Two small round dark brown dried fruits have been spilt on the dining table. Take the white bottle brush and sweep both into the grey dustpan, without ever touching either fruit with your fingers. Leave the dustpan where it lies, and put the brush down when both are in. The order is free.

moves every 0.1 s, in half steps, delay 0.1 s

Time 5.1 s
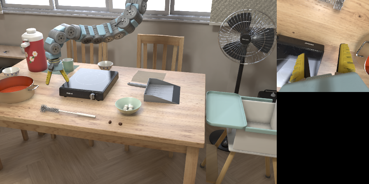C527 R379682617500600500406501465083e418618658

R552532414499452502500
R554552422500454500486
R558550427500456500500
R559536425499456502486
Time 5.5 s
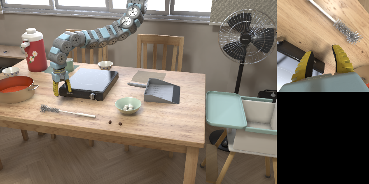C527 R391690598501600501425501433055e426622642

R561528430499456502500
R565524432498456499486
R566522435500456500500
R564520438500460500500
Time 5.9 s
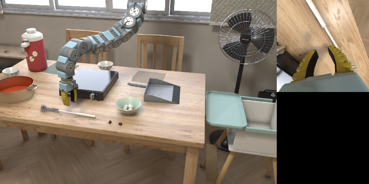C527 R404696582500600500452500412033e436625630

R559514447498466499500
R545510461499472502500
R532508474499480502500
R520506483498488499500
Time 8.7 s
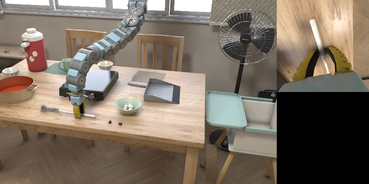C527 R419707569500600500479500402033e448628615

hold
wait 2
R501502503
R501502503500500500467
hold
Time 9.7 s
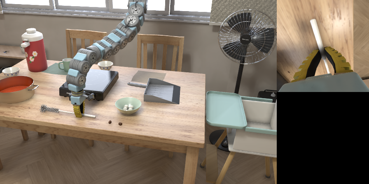C527 R419707569500600500479500402010e448629616

R500488500
R505470498499504497500
R521452491499518493500
R541442481498534486500
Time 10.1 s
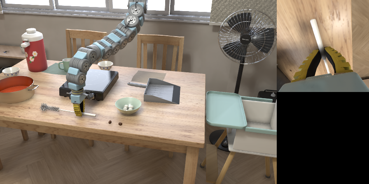C527 R419704569501600500478500402010e448628617

R560442468497548480500
R567446454495560475500
R564450438492564473500
R553450428488564476500
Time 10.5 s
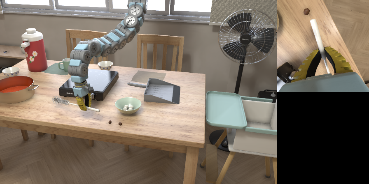C527 R431691562513599494446502416010e447625617

R542452423486564479500
R529454418484566483500
R512458416482566486500
R501462420483566489500
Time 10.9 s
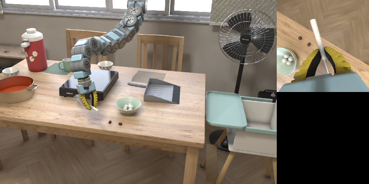C527 R440680544520594474410507457010e448622613

R488466424484568492500
R477468432485568494500
R466474444486568497500
R461480455488570498500
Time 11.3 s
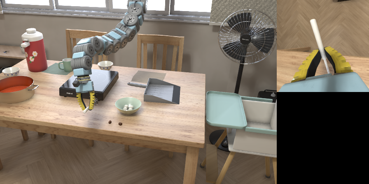C527 R437674530511590458401511499010e451620610

R456484468489570499500
R452486480491570500500e532484487
R454492494496570500500
R457494505496570500500
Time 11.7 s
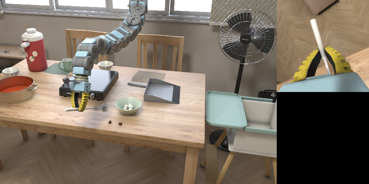C527 R427670522486587452417516553010e458616605

R463498515496566500500
R469500520498560499500
R479496514498544499500
R488496510500528500500
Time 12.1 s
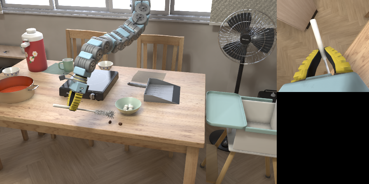C527 R419669525467586461450519584010e465613602

R496500507500514500500
hold
hold
R502514501
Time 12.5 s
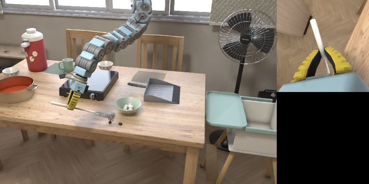C527 R418669526463586464458519589010e466612601

R505530503
R511542506
R517546507
R527532509500502500500
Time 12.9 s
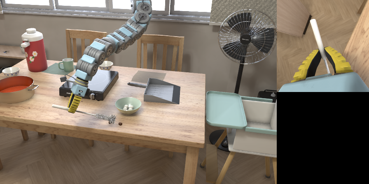C527 R420676527463586464458519589010e468616602

R534514513
R537506515
R539504516
R540504514501498498500
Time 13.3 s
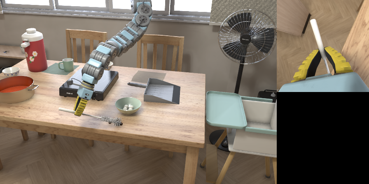C527 R426679529463586465459519589010e469621606

R544510516503500495500
R545518517503500490500
R550522517504500488500
R552522521506500489500
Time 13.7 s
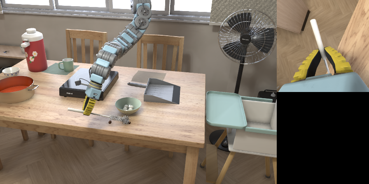C527 R436681533466587465459519589010e470625611

R559514522505500491500
R561506521
R563504522
R563502522e516510522
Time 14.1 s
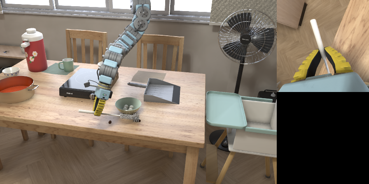C527 R449685538471590467460519590010e472629616

R561498521e515504519
R561500521e520508517
R564504524
R566500521
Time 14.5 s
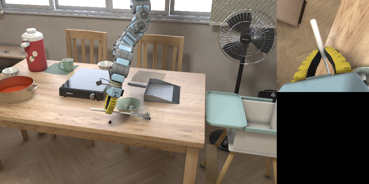C527 R462685543471590468460519590010e475632621

R564498520
R563498522
R563500522
R562502523
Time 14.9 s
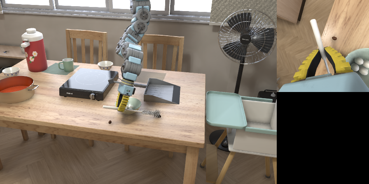C527 R477685548471590467460520589010e481635624

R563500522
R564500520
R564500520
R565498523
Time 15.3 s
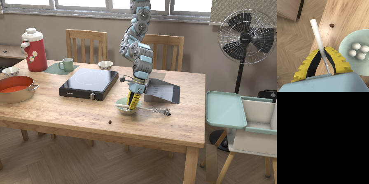C527 R491685553471590468460520590010e489637626

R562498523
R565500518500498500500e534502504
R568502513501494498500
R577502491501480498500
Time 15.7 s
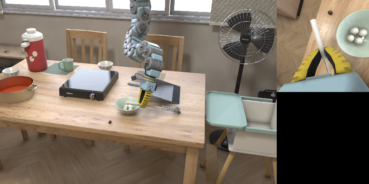C527 R507685558472590467459520589002e499639628

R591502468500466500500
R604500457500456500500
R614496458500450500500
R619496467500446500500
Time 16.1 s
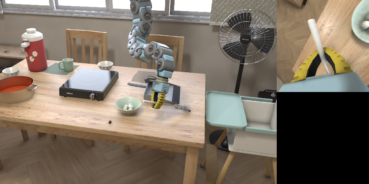C527 R525685553480590462440519578000e508638625

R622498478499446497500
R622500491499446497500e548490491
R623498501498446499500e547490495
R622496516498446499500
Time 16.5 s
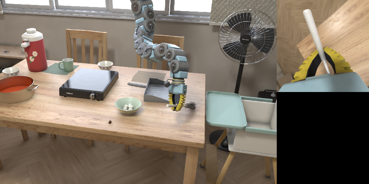C527 R555685548498591458412519544000e524635621

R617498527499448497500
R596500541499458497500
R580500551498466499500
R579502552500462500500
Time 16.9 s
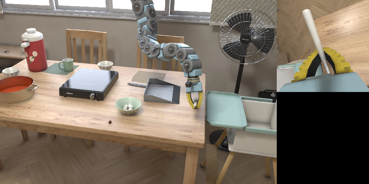C527 R578685555513590459403519511000e532636624

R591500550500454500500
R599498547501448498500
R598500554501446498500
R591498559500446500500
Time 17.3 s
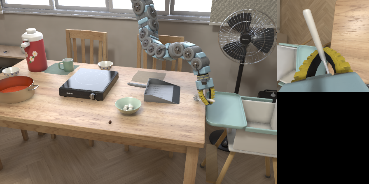C527 R598685567527590466405519476000e541636627

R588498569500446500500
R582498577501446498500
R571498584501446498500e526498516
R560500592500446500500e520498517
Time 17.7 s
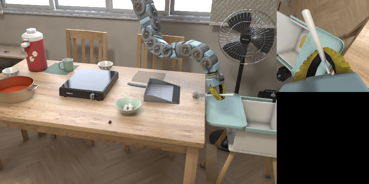C527 R615685580537590478420519444000e547636630

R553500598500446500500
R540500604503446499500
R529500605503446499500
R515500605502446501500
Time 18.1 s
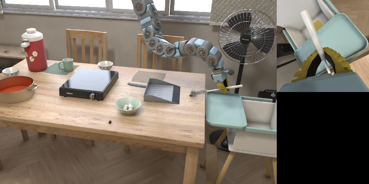C527 R627685602543590494449519416000e551637635

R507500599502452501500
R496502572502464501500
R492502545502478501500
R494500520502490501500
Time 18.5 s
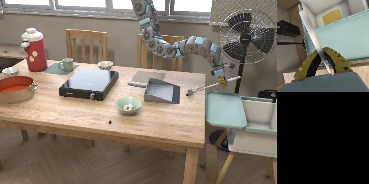C527 R629685623542590510482519404000e552639640

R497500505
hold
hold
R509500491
